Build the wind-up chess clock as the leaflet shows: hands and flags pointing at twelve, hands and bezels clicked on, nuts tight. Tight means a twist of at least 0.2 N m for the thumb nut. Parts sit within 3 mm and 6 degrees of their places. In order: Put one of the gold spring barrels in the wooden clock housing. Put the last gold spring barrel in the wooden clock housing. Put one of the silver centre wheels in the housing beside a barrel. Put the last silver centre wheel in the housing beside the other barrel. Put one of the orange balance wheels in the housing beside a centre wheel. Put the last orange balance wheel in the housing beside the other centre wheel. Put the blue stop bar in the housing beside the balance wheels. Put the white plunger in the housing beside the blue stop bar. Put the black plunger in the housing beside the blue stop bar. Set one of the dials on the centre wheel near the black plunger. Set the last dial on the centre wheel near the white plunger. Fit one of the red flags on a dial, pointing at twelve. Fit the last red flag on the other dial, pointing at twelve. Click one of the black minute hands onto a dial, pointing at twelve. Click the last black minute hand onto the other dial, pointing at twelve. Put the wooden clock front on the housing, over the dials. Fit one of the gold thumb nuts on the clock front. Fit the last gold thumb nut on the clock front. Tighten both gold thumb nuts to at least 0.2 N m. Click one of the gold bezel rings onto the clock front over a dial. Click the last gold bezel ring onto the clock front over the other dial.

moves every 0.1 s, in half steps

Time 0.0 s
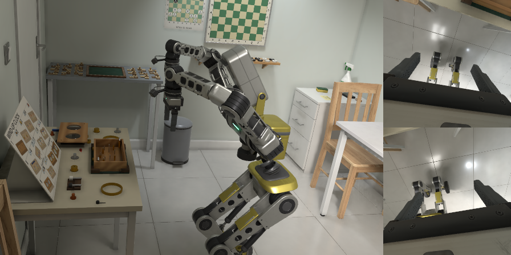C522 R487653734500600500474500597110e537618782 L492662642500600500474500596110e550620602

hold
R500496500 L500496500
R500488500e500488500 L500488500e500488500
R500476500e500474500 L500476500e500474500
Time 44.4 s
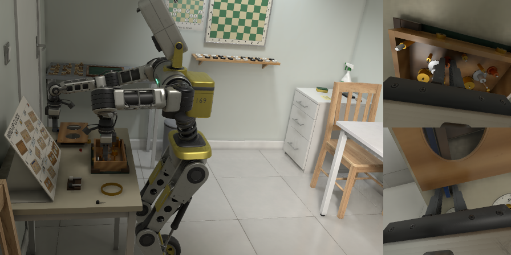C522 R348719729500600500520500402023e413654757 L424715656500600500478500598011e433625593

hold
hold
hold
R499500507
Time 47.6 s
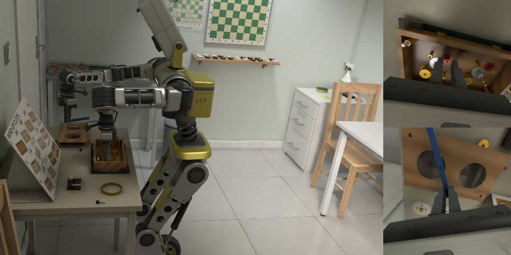C522 R369699711500600500567500425008e416649766 L424710656500600500479500598018e434622592

R571498414500460500500 L491428465500500500514
R571498414500458500500 L481452434
R571496414500458500500 L474480407
R571496414499460498500 L469494391e558488424
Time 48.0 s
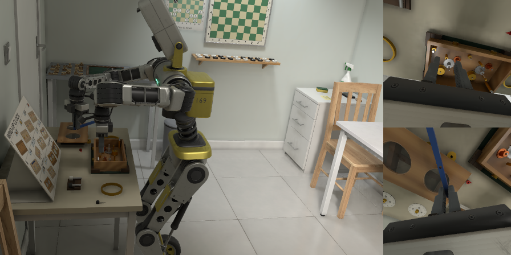C522 R385698693499600500586501449008e413652759 L421699643500600500479500598032e442615580

R570496416499460498500 L468496389
R570498416500460500500 L468496389
R569498414500458500500 L468496389
R571496414500458500500e485496426 L471494390
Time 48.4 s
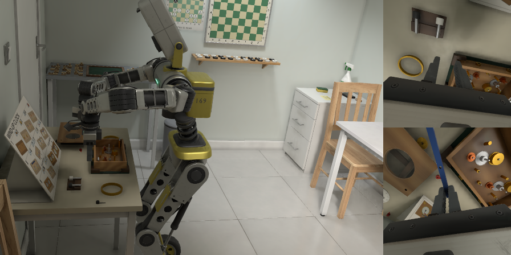C522 R398698677500600500596500473008e410654745 L415698622500600501479499598032e455615566

R572496415500460500500e486486423 L471494395
R570496416500460500500e490488419 L477496414
R567502420499460498500 L484498439
R558524433499464498500 L490500467
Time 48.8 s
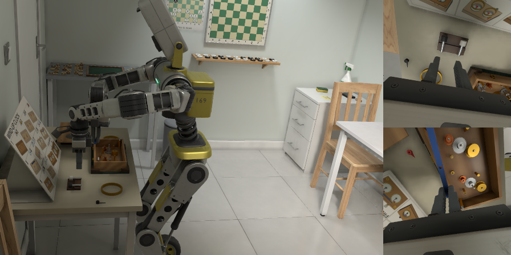C522 R415697657500600500600500507008e408652728 L410697601500600501479499598032e463616560

R542546451500468500500
R521554473500480500500
R507550490
R500530500
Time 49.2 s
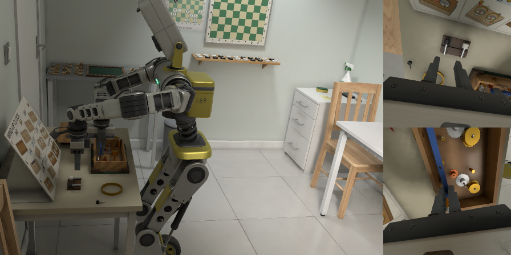C522 R421707650500600501597500522008e410656721 L409697599500600500479500598032e463616560

hold
R500500500
hold
R500502500
R500504500500502500500
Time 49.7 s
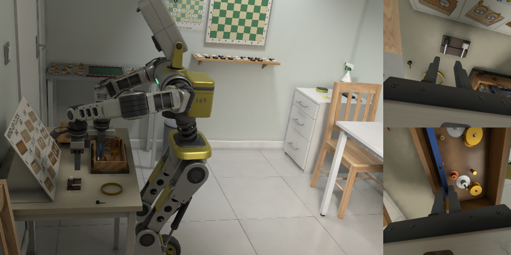C522 R421709650500600500598500522008e411657721 L409697599500600500479500598032e463616560

R499508503
R499512503498502501500
R500516500
R500518500500500500500
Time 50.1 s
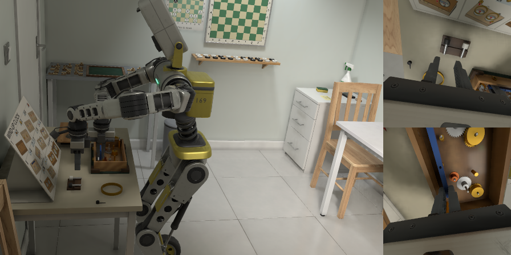C522 R421711650500600499598500521008e411658722 L409697599500600500479500598032e463616560

R500518500
hold
hold
hold
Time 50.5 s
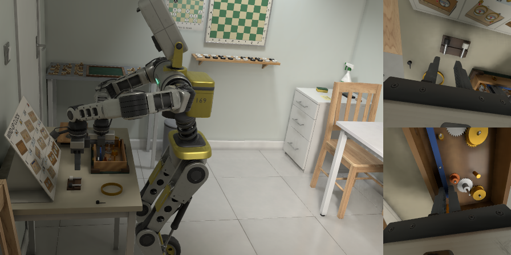C522 R421713650500600500598500521008e411659722 L409697599500600500479500598032e463616560

R500500500500500500510
R500500500500500500506
hold
hold
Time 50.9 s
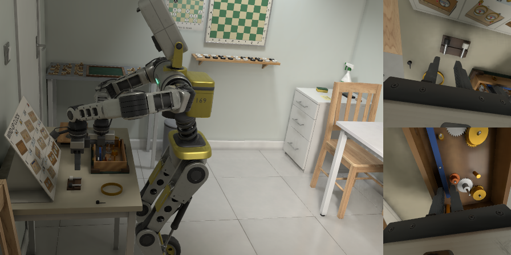C522 R421713650500600500598500521014e411659722 L409697599500600500479500598032e463616560

R500488500 L494506507
R500466500 L484522518
R493446503 L473538532
R481436511 L464550542
